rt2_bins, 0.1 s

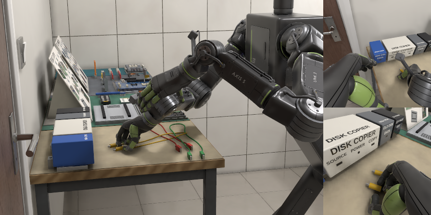R 575 20 2, 45 19 -87, 37 -93 0, 10, tips 17 29 106, 17 65 108, 6 43 74, -10 40 66, -22 39 59. L 466 188 202, 1 -58 -82, -100 -2 0, 96, tips 15 12 123, 21 -106 124, 4 -106 125, -13 -107 122, -28 -104 102. Base. Camera 688 1448 515, -17 -95 -25, -98 18 -2

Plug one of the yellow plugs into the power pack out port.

0 129 128 126 128 128 128 227 128 128 128 128 128 128 128 128 128 128 128 128 128 128 128 128 128 128 128 128 128 0 128 128 128 128 128 128 128 128 128 128 128 128 128 128 128 128 128 128
